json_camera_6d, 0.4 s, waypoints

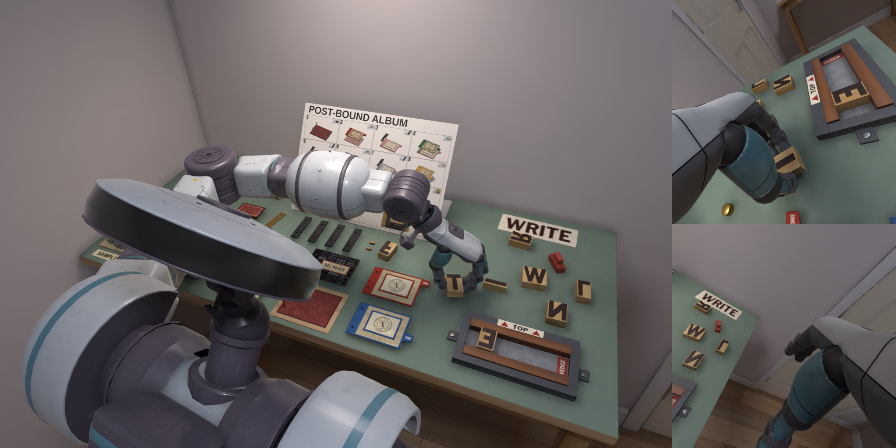R 577 76 667, 6 77 63, 50 -57 65, 119, tips 21 -14 152, 30 130 154, 6 130 155. L 268 132 1044, 6 77 63, -99 -3 13, 30, tips 21 -31 153, 30 -81 154, 6 -81 154. Camera 817, -6 -77 -64
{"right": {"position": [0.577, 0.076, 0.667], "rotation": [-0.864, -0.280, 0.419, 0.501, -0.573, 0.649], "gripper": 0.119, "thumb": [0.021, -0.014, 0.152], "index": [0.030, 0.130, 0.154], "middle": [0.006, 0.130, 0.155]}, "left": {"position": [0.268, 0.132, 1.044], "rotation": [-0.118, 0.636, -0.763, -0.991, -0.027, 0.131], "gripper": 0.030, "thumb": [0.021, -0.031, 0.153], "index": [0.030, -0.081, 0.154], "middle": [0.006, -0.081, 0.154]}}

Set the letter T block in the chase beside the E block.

{"right": {"position": [0.578, 0.076, 0.667], "rotation": [-0.864, -0.280, 0.419, 0.501, -0.573, 0.649], "gripper": 0.119, "thumb": [0.021, -0.014, 0.152], "index": [0.030, 0.130, 0.154], "middle": [0.006, 0.130, 0.155]}, "left": {"position": [0.285, 0.121, 0.985], "rotation": [-0.187, 0.600, -0.778, -0.981, -0.072, 0.180], "gripper": 0.015, "thumb": [0.022, -0.048, 0.149], "index": [0.030, -0.071, 0.151], "middle": [0.006, -0.075, 0.152]}}
